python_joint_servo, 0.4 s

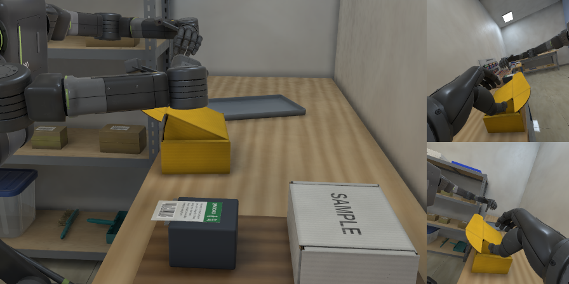R joints 76 56 -70 72 -19 83 114, 464 -220 1049, -31 69 -66, 20 72 66, 45, tips 15 17 124, 21 77 125, 4 77 125, -13 78 121, -27 80 109. L joints 71 67 -68 91 -17 67 116, 431 209 1051, -20 -73 -66, -31 68 -66, 46, tips 15 -16 124, 21 -77 125, 4 -77 125, -12 -77 122, -27 -80 109. Torso joints 271. Base. Camera 590 -1313 1302, -3 95 -32, 100 3 1
right.servo_j([1.324, 0.978, -1.219, 1.264, -0.325, 1.451, 1.998])
right.gripper.move(0.045)
right.move_thumb(0.015, 0.017, 0.124)
right.move_index(0.021, 0.077, 0.125)
right.move_middle(0.004, 0.077, 0.125)
right.move_ring(-0.013, 0.078, 0.121)
right.move_little(-0.027, 0.080, 0.109)
left.servo_j([1.243, 1.176, -1.194, 1.590, -0.293, 1.162, 2.020])
left.gripper.move(0.046)
left.move_thumb(0.015, -0.016, 0.124)
left.move_index(0.021, -0.077, 0.125)
left.move_middle(0.004, -0.077, 0.125)
left.move_ring(-0.012, -0.077, 0.122)
left.move_little(-0.027, -0.080, 0.109)
torso.move(0.271)
base.move(0.000, 0.000, 0.000)

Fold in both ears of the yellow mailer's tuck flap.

right.servo_j([1.351, 0.992, -1.219, 1.301, -0.314, 1.432, 2.046])
right.move_middle(0.005, 0.076, 0.125)
right.move_little(-0.028, 0.080, 0.109)
left.servo_j([1.274, 1.184, -1.188, 1.622, -0.296, 1.145, 2.079])
left.gripper.move(0.045)
left.move_middle(0.004, -0.078, 0.125)
left.move_ring(-0.012, -0.078, 0.122)
